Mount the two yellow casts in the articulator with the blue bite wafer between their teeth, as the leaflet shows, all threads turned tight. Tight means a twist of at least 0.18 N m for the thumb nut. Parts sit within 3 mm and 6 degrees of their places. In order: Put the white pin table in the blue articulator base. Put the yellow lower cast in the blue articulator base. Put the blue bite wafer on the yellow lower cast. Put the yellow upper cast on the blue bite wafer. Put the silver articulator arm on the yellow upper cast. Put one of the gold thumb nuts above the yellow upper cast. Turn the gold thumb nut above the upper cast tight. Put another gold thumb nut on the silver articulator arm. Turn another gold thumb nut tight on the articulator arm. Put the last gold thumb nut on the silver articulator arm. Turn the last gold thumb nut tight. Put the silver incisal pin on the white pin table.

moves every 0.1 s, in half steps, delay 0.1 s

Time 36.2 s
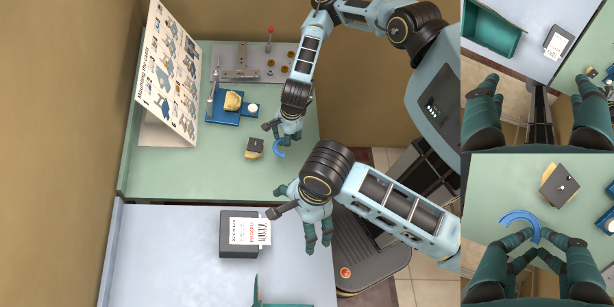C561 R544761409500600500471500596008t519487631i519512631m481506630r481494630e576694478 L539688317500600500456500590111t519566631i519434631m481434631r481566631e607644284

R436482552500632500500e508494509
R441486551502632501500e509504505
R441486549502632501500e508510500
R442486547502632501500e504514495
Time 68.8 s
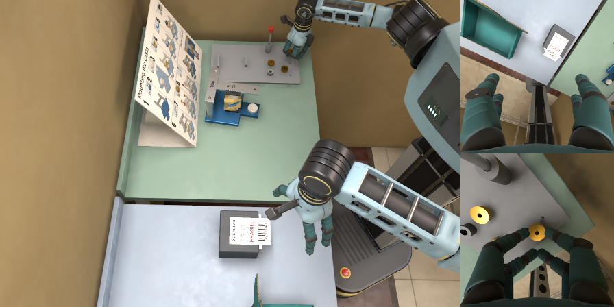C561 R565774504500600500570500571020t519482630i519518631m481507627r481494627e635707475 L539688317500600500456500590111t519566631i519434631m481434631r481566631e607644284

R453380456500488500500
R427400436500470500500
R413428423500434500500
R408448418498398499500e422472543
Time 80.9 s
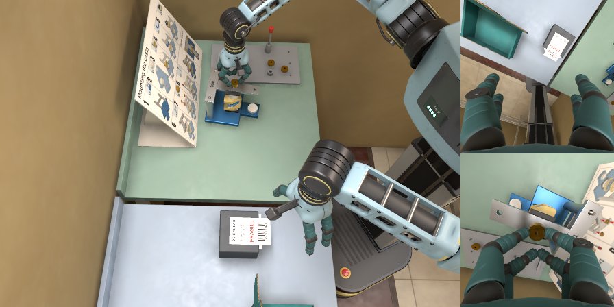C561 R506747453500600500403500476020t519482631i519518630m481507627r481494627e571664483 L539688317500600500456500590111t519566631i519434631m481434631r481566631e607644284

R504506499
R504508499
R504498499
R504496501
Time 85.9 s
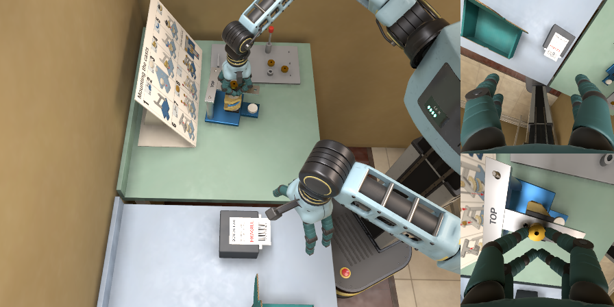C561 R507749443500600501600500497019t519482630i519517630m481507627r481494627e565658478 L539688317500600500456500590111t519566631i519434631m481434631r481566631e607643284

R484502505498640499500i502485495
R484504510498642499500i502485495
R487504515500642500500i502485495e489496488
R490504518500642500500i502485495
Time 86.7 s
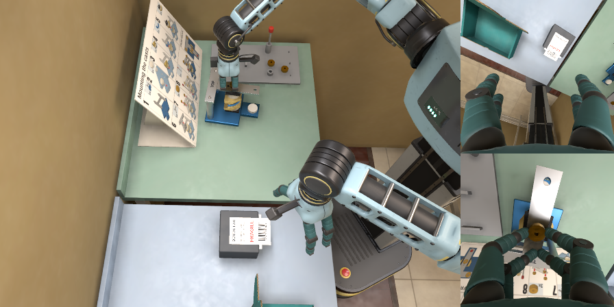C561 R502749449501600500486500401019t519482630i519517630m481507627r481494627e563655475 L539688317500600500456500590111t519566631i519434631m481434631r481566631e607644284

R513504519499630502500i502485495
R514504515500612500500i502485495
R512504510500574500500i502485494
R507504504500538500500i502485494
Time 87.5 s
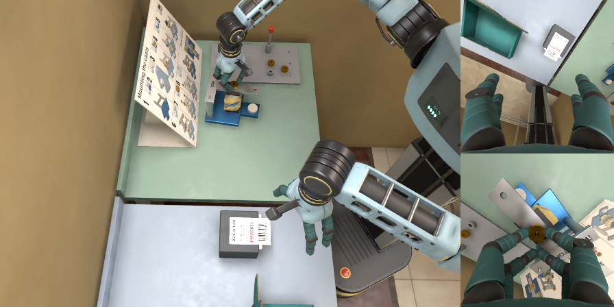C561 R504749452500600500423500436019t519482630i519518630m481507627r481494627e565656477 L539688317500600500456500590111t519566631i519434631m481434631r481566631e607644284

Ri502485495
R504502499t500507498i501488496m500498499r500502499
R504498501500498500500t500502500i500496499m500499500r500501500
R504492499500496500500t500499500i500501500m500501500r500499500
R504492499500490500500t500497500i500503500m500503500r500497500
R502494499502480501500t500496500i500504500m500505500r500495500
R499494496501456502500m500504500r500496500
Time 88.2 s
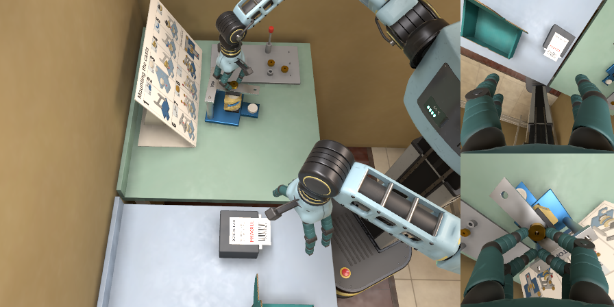C561 R504749452501600500426500433024t519479631i519520630m481508627r481492627e565656478 L538688317500600500456500590111t519566631i519434631m481434631r481566631e607644284

R497494491499428502500t500499500
R496494484500400500500m500508502r500492502
R496496480500380500500t500499500m500509503r500490503
R498496479500368500500m500510503r500490503e485502487
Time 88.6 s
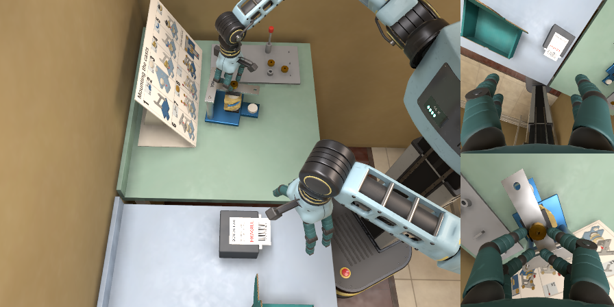C561 R503748450500600500454500411029t519477631i519523630m481512627r481488627e564655477 L539688317500600500456500590111t519566631i519434631m481434631r481566631e607644284

R503498478500364500500i500501500r500493502e492506493
R509498478500364500500i500501501m500505502r500495502
R513498479500364500500r500497501
R518496481500364500500
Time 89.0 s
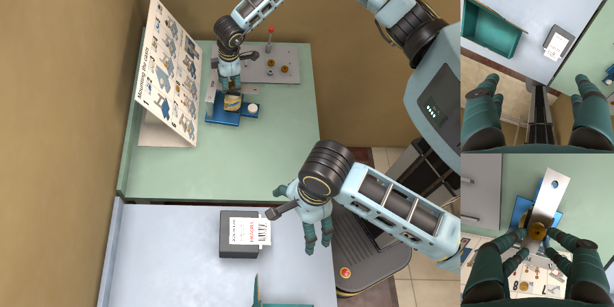C561 R503748446500600500541500409030t519476631i519523631m481522630r481478631e563656476 L538688317500600500456500590111t519566631i519434631m481434631r481566631e607644284

R520498483499362502500
R522498488499362502500
R525498493500362500500
R526498497500364500500e518518518
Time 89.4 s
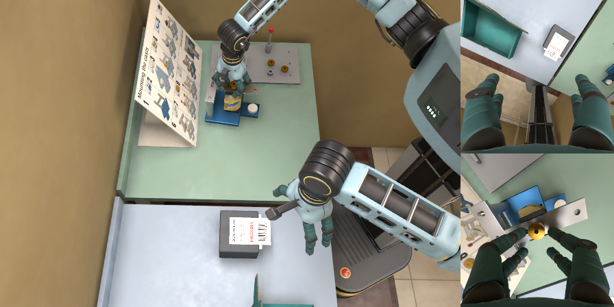C561 R505748444500600500591500459031t519476631i519524631m481524631r481477631e564656477 L539688317500600500456500590111t519566631i519434631m481434631r481566631e607644284

R527498502500364500500
R525498506500364500500
R524498509500362500500
R521498513500362500500
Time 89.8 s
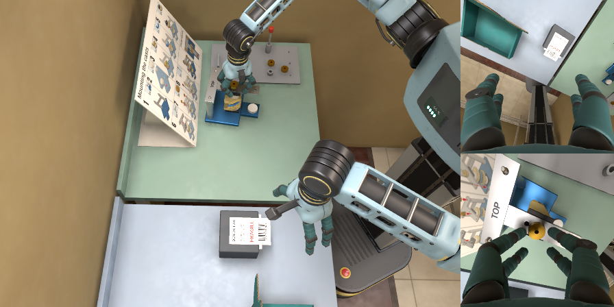C561 R509748444500600500592500539031t519476631i519524631m481524631r481477631e568660481 L539688317500600500456500590111t519566631i519434631m481434631r481566631e607644284

R518498516500364500500
R513498521500364500500
R510498522500364500500
R506498523500362500500
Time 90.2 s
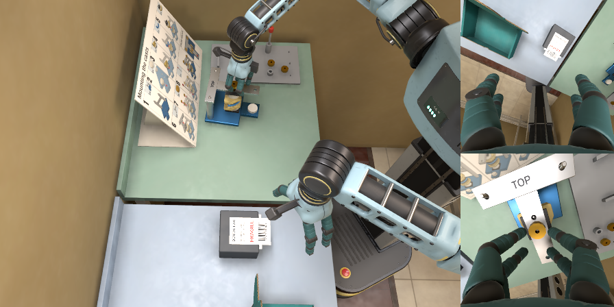C561 R512748447500600500524500597031t519476631i519524631m481524631r481477631e574666485 L539688317500600500456500590111t519566631i519434631m481434631r481566631e607644284

R502498521500364500500
R497496518500374500500
R495496515500390500500
R497496510499426502500
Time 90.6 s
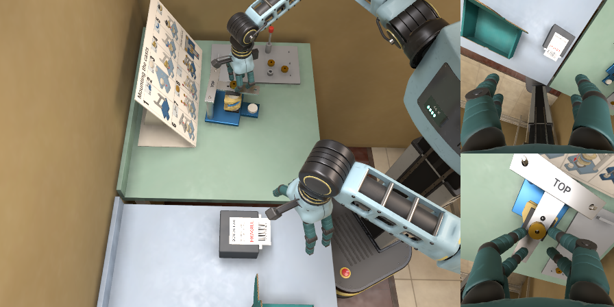C561 R511748450501600499456501590031t519476631i519524631m481524631r481477631e575668485 L539688317500600500456500590111t519566631i519434631m481434631r481566631e607644284

hold
hold
R504498499502498501500
hold
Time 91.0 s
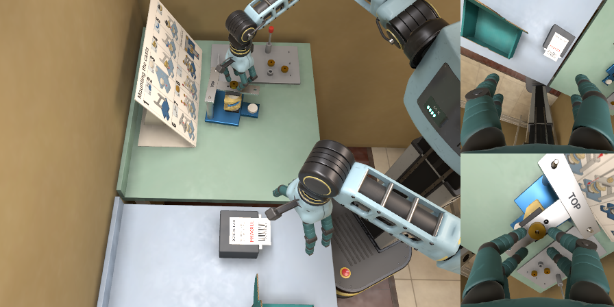C561 R510748451500600499429501571031t519476631i519524631m481524631r481477631e575669486 L539688317500600500456500590111t519566631i519434631m481434631r481566631e607644284

hold
hold
hold
R504496499500502500500t500505500i500494500m500495500r500505500
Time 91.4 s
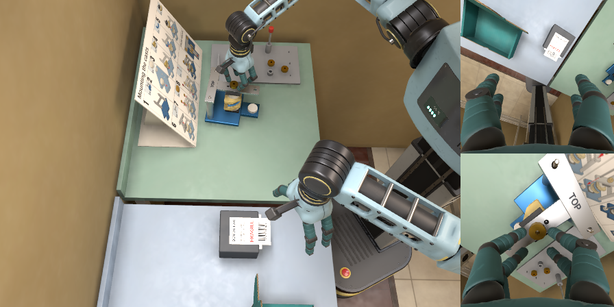C561 R510748451500600500429500571031t519476631i519524631m481524631r481477631e574668485 L538688317500600500456500590111t519566631i519434631m481434631r481566631e607644284

R504496499500504500500t500509500
R504496499500508500500t500504500i500494500m500495500
R506498500500512500500t500504500i500494500m500495500r500505500
R507500498500520500500t500499500i500499499m500495500r500505500
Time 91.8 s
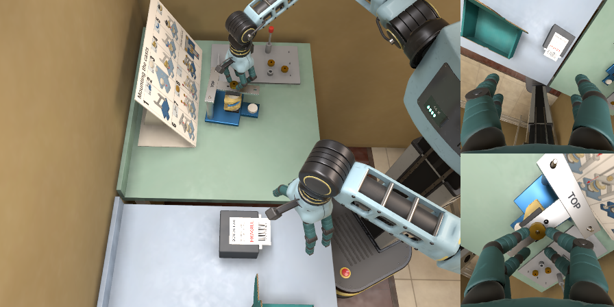C561 R510748451500600500432500574022t519481631i519520632m481518631r481481631e574667485 L539688317500600500456500590111t519566631i519434631m481434631r481566631e607644284

R507502496500534500500t500504499i500493498m500495499r500505499
R511504493500560500500t500513495i500480491m500483492r500516493
R512506487500586500500t500521491i500468484m500473485r500527486
R512504483500610500500t500523489i500465481m500472483r500527484
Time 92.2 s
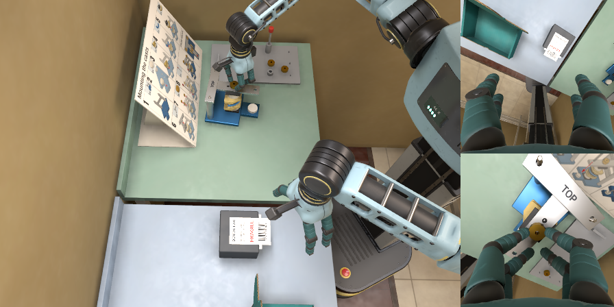C561 R511749450500600500458500591019t519482630i519518631m481506627r481494627e574667485 L539688317500600500456500590111t519566631i519434631m481434631r481566631e607644284

R510502480500624500500t500523489m500479487e488482492
R504502478500632500500i500465481m500480488e482478490
R500502479500634500500e477474487
R496502480500634500500t500522490e472470481
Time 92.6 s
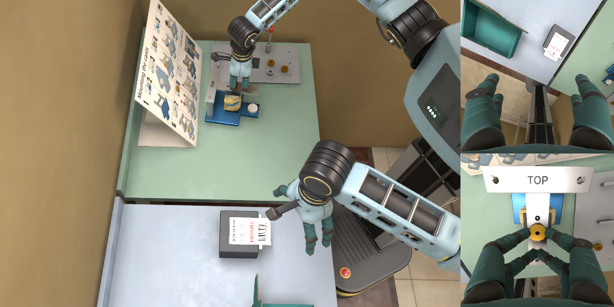C561 R511749447500600500523500597018t518483630i519518631m481505626r481495627e573665484 L539688317500600500456500590111t519566631i519434631m481434631r481566631e607644284

R493502481500634500500
R490502484498634499500
R487502488498636499500
R483502493498636499500
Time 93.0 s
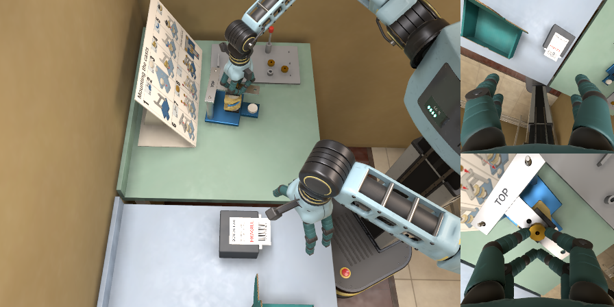C561 R509749444500600500591500542018t518483630i519518631m481505626r481495627e567659480 L539688317500600500456500590111t519566631i519434631m481434631r481566631e607644284

R483502495500636500500
R483502501500634500500e477488478
R484502504500634500500
R484502510500634500500
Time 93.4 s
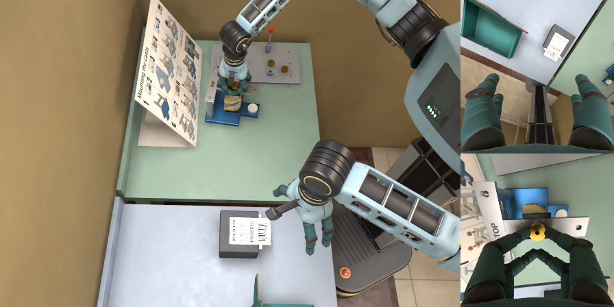C561 R506749444500600501596500473018t518483630i519518631m481505626r481495627e564656477 L539688317500600500456500590111t519566631i519434631m481434631r481566631e607644284

R486502512499634502500
R489502515499636502500
R492502519499636502500e495496494
R496502520500636500500e500504500
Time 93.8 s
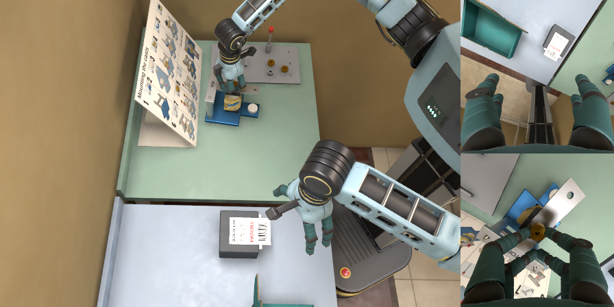C561 R503749446500600501538500408018t518483630i519518631m481505626r481495627e562655475 L539688317500600500456500590111t519566631i519434631m481434631r481566631e607643284

R500502521500634500500e503502503
R506502523500634500500
R511502520499632502500
R514502517501624502500
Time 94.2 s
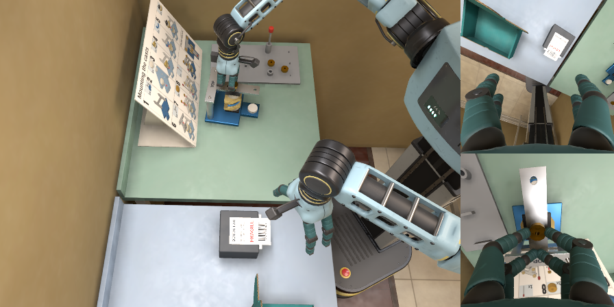C561 R503749450501600500460500408018t518483630i519518631m481505626r481495627e563655476 L539688317500600500456500590111t519566631i519434631m481434631r481566631e607643284

R515502513502608501500
R512502508500572500500
hold
hold
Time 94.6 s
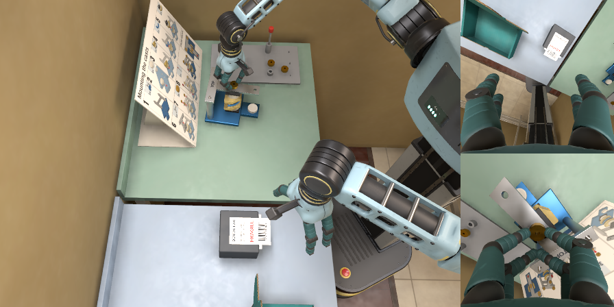C561 R504749452500600500422500438018t518483630i519518631m481505626r481495627e565655478 L539688317500600500456500590111t519566631i519434631m481434631r481566631e607643284

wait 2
R502498499t500512496i500481493m500490495r500510495
R502494499502498501500t500501500i500501500m500499500r500499500
R502494499502496501500t500498500i500502500m500502500r500498500
R502496499502494501500t500496500i500504500m500504500r500496500
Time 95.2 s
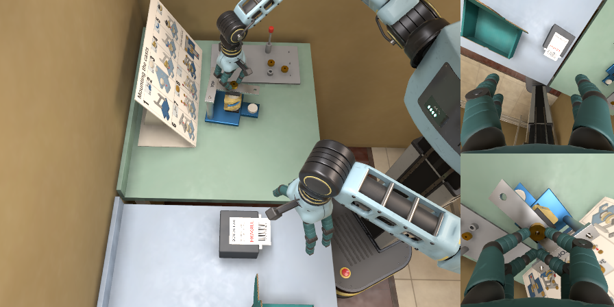C561 R504749452500600500421500439019t518482630i519518631m481505627r481494627e565655478 L539688317500600500456500590111t519566631i519434631m481434631r481566631e607643284

R502496499500490500500t500494500i500505500m500511502r500491502
R502496499500482500500t500493500m500513503r500488503
R499494496500460500500t500497500i500502500m500513503r500488503
R497496491500432500500m500509502r500491502
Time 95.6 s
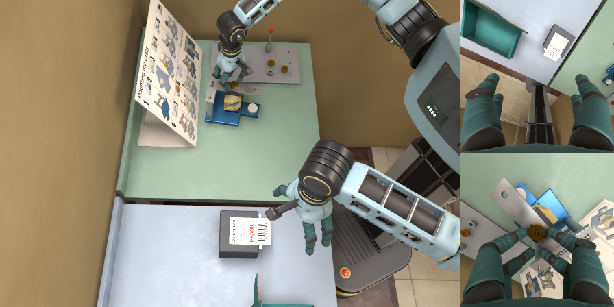C561 R504748452500600500426500432032t518475631i519524631m481516629r481484629e565655477 L539688317500600500456500590111t519566631i519434631m481434631r481566631e607643284

R494496486500402500500m500506502
R495498482500380500500r500497501e487502488
R498496479500370500500t500501501r500498501e488506490
R503496478500364500500
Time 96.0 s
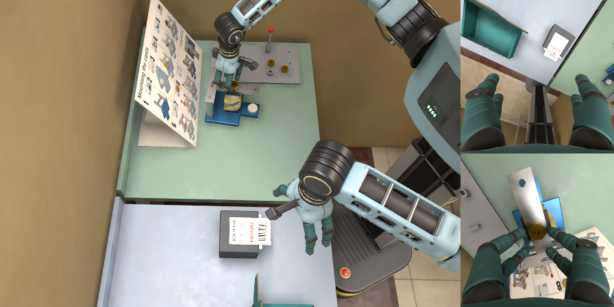C561 R502748449500600500476500403032t518475631i519524631m481523631r481477631e563655476 L538688317500600500456500590111t519566631i519434631m481434631r481566631e607643284

R509498478500364500500m500501500
R513498479499364502500
R517498480499364502500
R518496482500364500500
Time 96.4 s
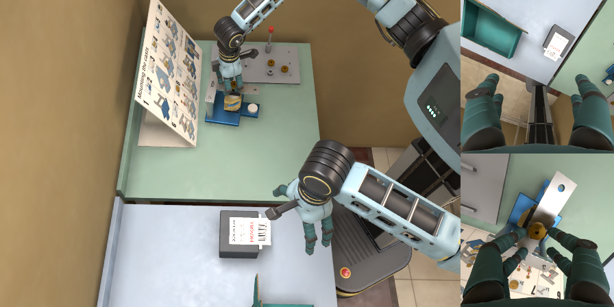C561 R503748445500600500555500416031t518476631i519524631m481524631r481476631e563655476 L539688317500600500456500590111t519566631i519434631m481434631r481566631e607643284

R521498487500364500500e508510509
R524498491500364500500e512516514
R526498495500364500500
R527498500500364500500
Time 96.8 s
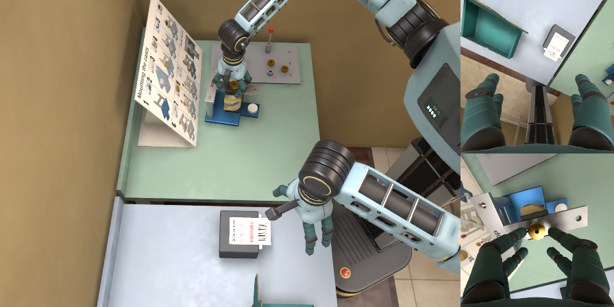C561 R506748443500600500596500473031t518476631i519524631m481524631r481476631e565657477 L539688317500600500456500590111t519566631i519434631m481434631r481566631e607644284

R526498504500364500500
R524498509500364500500
R521498513500364500500
R518498516500364500500
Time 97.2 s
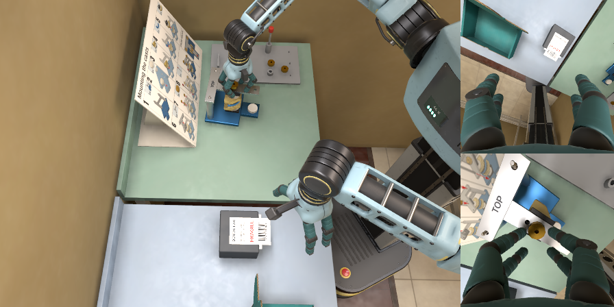C561 R510748444500600500580500560031t518476631i519524631m481524631r481476631e570661482 L539688317500600500456500590111t519566631i519434631m481434631r481566631e607644284

R515498519500364500500
R513498521500364500500
R508498523500364500500
R504498522500362500500
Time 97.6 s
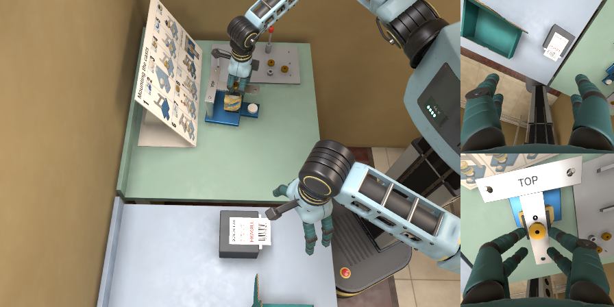C561 R512748447500600500511500599031t518476631i519524631m481524631r481476631e574667485 L539688317500600500456500590111t519566631i519434631m481434631r481566631e607644284

R497498522500362500500
R492496519500364500500
R489496515500364500500
R488496513499366502500e484476491
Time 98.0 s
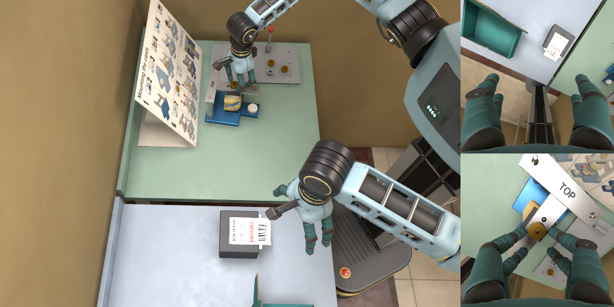C561 R510748451501600500435501576031t518476631i519524631m481524631r481476631e574667485 L539688317500600500456500590111t519566631i519434631m481434631r481566631e607644284

R487498509499374502500e480474490
R488498505499390502500e481476488
R493496502500426500500e482482490
hold
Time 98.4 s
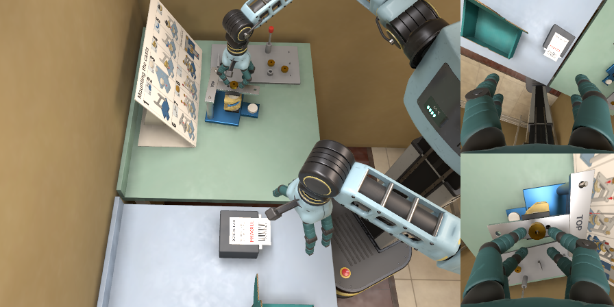C561 R507748453500600500401500513031t518476631i519524631m481524631r481476631e571663483 L539688317500600500456500590111t519566631i519434631m481434631r481566631e607644284

R502496499502488501500
R502498499
hold
hold
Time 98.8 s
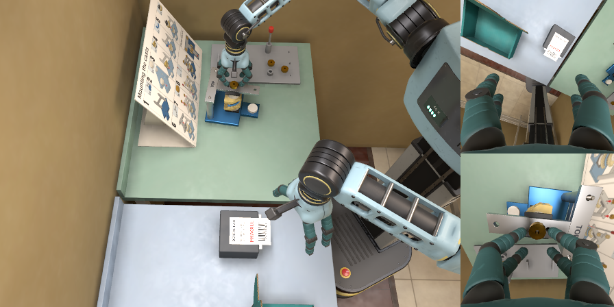C561 R507748453500600500400500503031t518476631i519524631m481524631r481476631e571663483 L539688317500600500456500590111t519566631i519434631m481434631r481566631e607644284

hold
R504496499500502500500t500506500i500495500m500495500r500506500
R504496499500504500500
R506496500500508500500t500506500i500495500m500495500
R506498500500512500500t500501500i500495500m500495500r500506500
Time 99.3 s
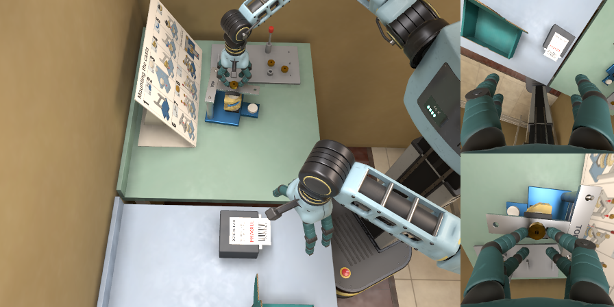C561 R507748453500600500400500504025t518480632i519521631m481521631r481480631e571663483 L539688317500600500456500590111t519566631i519434631m481434631r481566631e607644284

R506500500500520500500i500499500m500495500
R509502498499534502500t500510496i500486495m500488495r500513495
R513504498499560502500t500519492i500475488m500477489r500523488
R518504495500588500500t500524488i500468482m500471483r500529482
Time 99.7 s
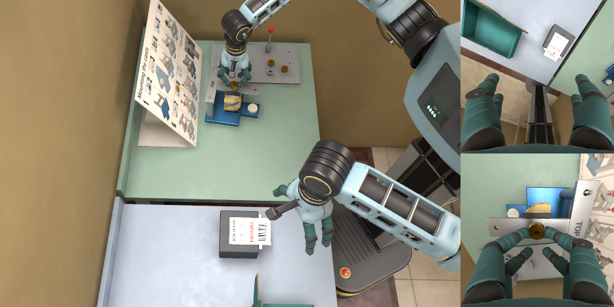C561 R508748453500600500402500520020t518482631i519518631m481512630r481489630e572664484 L539688317500600500456500590111t519566631i519434631m481434631r481566631e607644284

R521504492500614500500t500523489i500469483m500479487r500520487
R522502488500630500500i500468483m500481489r500518489
R520502483500640500500t501523490i500467482m500481488r500519488
R517502480500644500500i500466481m500480488
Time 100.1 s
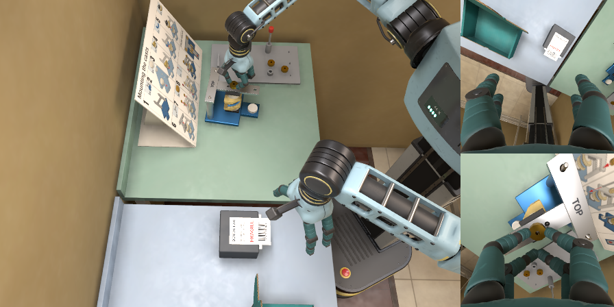C561 R510749451500600500436500576018t518483630i519518631m481506626r481496626e574667485 L539688317500600500456500590111t519566631i519434631m481434631r481566631e607644284

R511502478501644498500
R507502477501644498500e478472489
R501502477500644500500e474470484
R496502478498646499500e474472482
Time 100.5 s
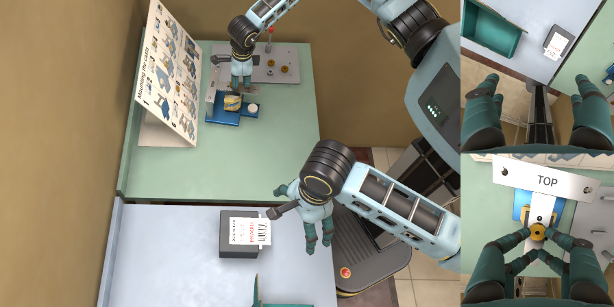C561 R511749447500600500516500599018t519483630i519518631m481506626r481496626e572664484 L539688317500600500456500590111t519566631i519434631m481434631r481566631e607644284

R491502481498644499500e470464476
R488502484498644499500e468466474
R485502487500644500500e467470471
R482502490500646500500e469478472
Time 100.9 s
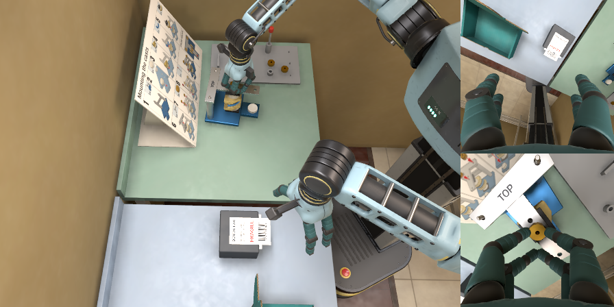C561 R510749444500600500579500561018t519483630i519518631m481506626r481496626e568660481 L539688317500600500456500590111t519566631i519434631m481434631r481566631e607644284

R480502496500646500500
R480502502498644499500
R481502507498644499500
R482502511500644500500
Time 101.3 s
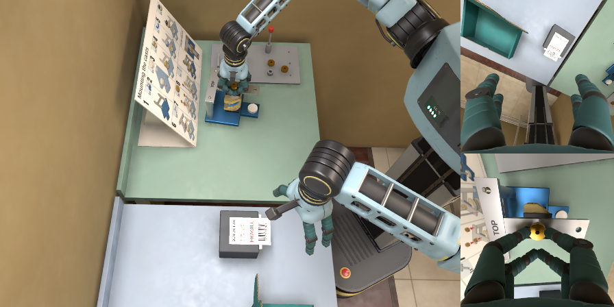C561 R505749444500600500595500468018t519483630i519518631m481506626r481496626e563656476 L539688317500600500456500590111t519566631i519434631m481434631r481566631e607644284

R487502515500646500500
R490502518500644500500e492496491
R494502521499644502500e497498497
R499502523500644500500
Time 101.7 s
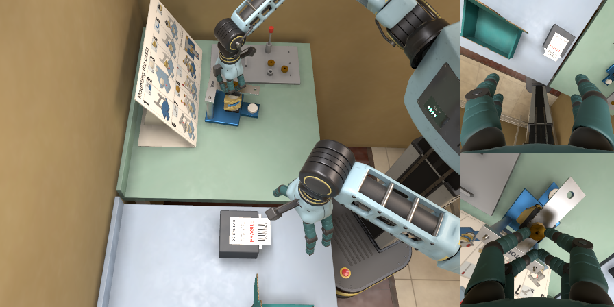C561 R503749446501600500547500412018t519483630i519518631m481506626r481496626e562654474 L539688317500600500456500590111t519566631i519434631m481434631r481566631e607644284

R504502522502646501500e505498504
R510502522502642501500e506500506
R514502517502630501500
R515502513500610500500
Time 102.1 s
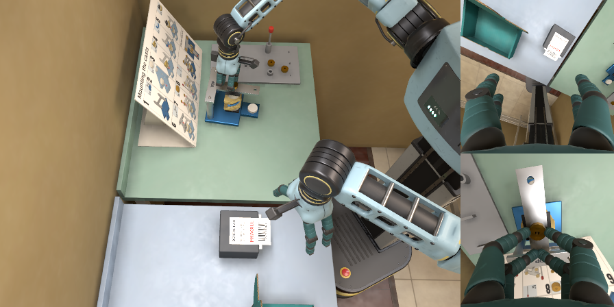C561 R502749450501600500464500407018t519483630i519518631m481506626r481496626e563654475 L539688317500600500456500590111t519566631i519434631m481434631r481566631e607644284

R512502508500572500500t499522490i501467481m500481488
R507502504500536500500i501467481
Ri501467481
Rt500523490i501466481
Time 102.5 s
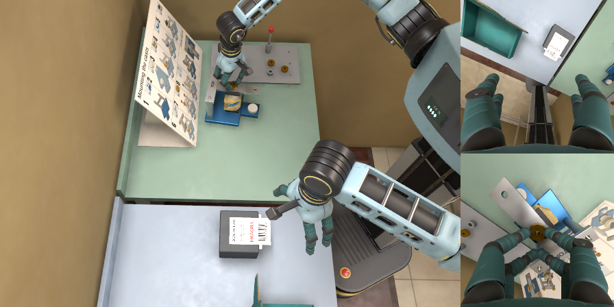C561 R504749452501600500423500436018t518483630i519518630m481506626r481496626e564654477 L539688317500600500456500590111t519566631i519434631m481434631r481566631e607644284

Ri501466481m500480488
Ri501466481
Ri501466481
Rt500518493i501474487m500485491r500515491
R502498499t500506498i500490497m500495498r500505498
R502496499502498501500t500499500i500501500m500501500r500499500
R502496499502496501500t500497500i500503500m500503500r500497500
R502496499502494501500t500495500i500505500m500505500r500495500
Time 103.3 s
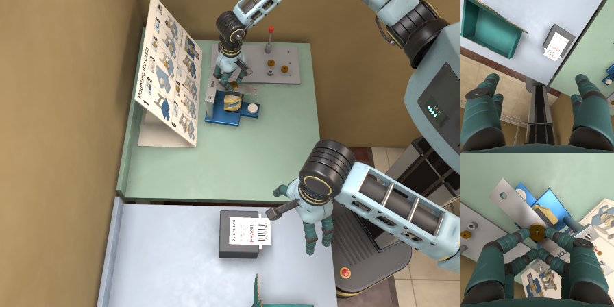C561 R504749452501600500423500437020t518482631i519518631m481507627r481494627e564654477 L539688317500600500456500590111t519566631i519434631m481434631r481566631e607644284

R502496499500490500500t500494500i500506500m500511502r500488502
R502496499499482502500i500504500m500512503r500487503
R499496496499460502500t500499500i500501500m500511503r500488503
R497494491500432500500m500508502r500492502
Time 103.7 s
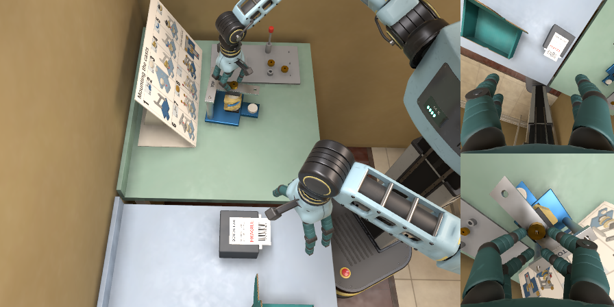C561 R503749451500600500428500431032t518475631i519524631m481517629r481483629e564654477 L538688317500600500456500590111t519566631i519434631m481434631r481566631e607644284

R496496486500400500500r500495502
R496496480500380500500m500503501
R499498477500368500500r500498501
R503498476500364500500e492506493
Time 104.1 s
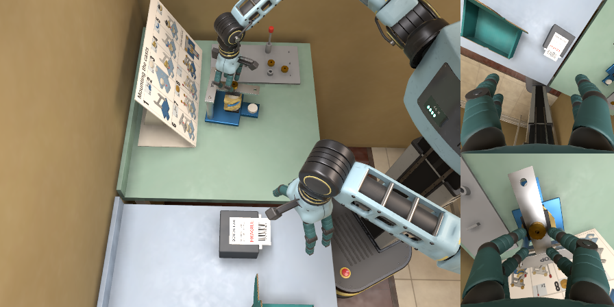C561 R502748449500600500479500402031t518476631i519524631m481523631r481477631e562653475 L538688317500600500456500590111t519566631i519434631m481434631r481566631e607644284

R507496477500362500500e498508499
R513498479499362502500
R516498482499362502500
R520498483500362500500
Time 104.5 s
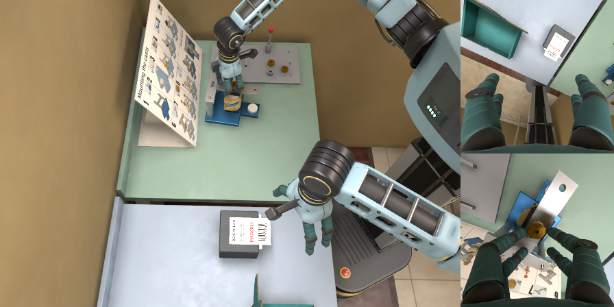C561 R503748445500600500558500418031t518476631i519524631m481524631r481477631e563655475 L539688317500600500456500590111t519566631i519434631m481434631r481566631e607643284

R522496488500362500500
R526498491500362500500
R526498495500362500500e516518517
R527498502500362500500
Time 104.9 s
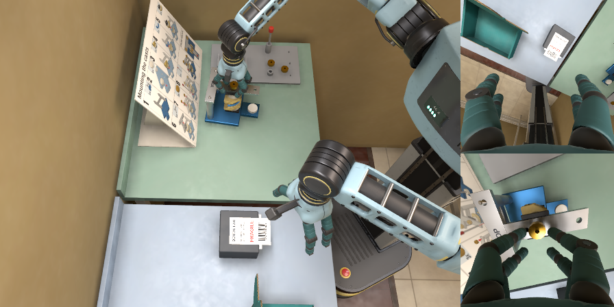C561 R506748443500600500599500488031t518476631i519524631m481524631r481477631e565657478 L538688317500600500456500590111t519566631i519434631m481434631r481566631e607643284

R525498506500362500500
R524498511500362500500
R521498513500362500500
R518498516500362500500
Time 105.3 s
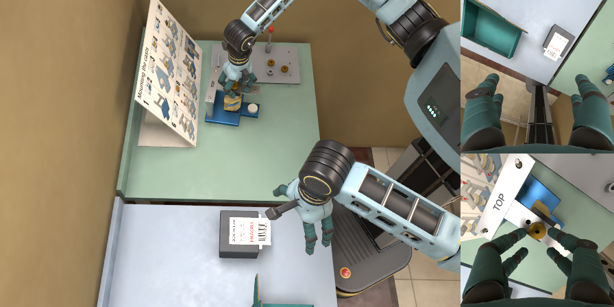C561 R510748444500600500582500557031t518476631i519524631m481524631r481477631e568660481 L539688317500600500456500590111t519566631i519434631m481434631r481566631e607643284

R515498519500362500500
R510498522500362500500
R505498525500362500500
R501498523500360500500
